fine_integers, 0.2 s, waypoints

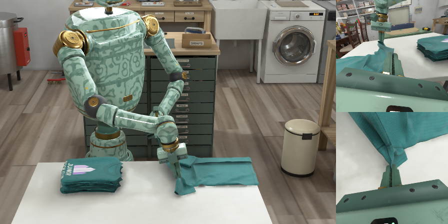R 590 -181 853, 17 16 -97, 74 63 23, 3. L 361 -32 883, 66 -75 -1, -70 -62 -35, 3. Base. Camera 1613 -1473 1803, -59 71 -38, 77 64 1
58975,-18064,85272,12752,27585,3241,326,36060,-3225,88281,16575,-11441,19428,279,0,0,0

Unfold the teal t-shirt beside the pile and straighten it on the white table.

58795,-18504,84699,12572,27209,4189,123,35409,-3843,87043,16119,-13140,20372,84,9,6,1
